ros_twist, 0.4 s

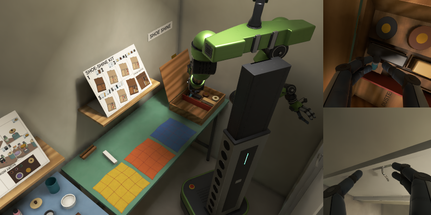R -139 -489 1092, -94 -16 -29, -32 27 91, 66, tips 0 -42 145, 12 41 147, -12 41 146. L 599 -55 932, 24 8 -97, -71 -66 -24, 20, tips 0 19 145, 12 -18 146, -12 -18 146. Base. Camera -888 858 2240, 70 -29 -66, -38 -92 0

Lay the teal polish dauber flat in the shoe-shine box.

right_twist: {linear: {x: 0.000, y: 0.000, z: 0.000}, angular: {x: 0.00, y: 0.00, z: 0.00}}
right_gripper: {position: 0.066}
right_thumb: {thumb_x: 0.000, thumb_y: 0.000, thumb_z: 0.000}
right_index: {index_x: 0.000, index_y: 0.000, index_z: 0.000}
right_middle: {middle_x: 0.000, middle_y: 0.000, middle_z: 0.000}
left_twist: {linear: {x: -0.006, y: 0.031, z: -0.046}, angular: {x: 0.20, y: 0.03, z: -0.04}}
left_gripper: {position: 0.029}
left_thumb: {thumb_x: 0.000, thumb_y: 0.011, thumb_z: 0.000}
left_index: {index_x: 0.000, index_y: -0.011, index_z: 0.000}
left_middle: {middle_x: 0.000, middle_y: -0.011, middle_z: 0.000}
cmd_vel: {linear: {x: 0.000, y: 0.000}, angular: {z: 0.000}}
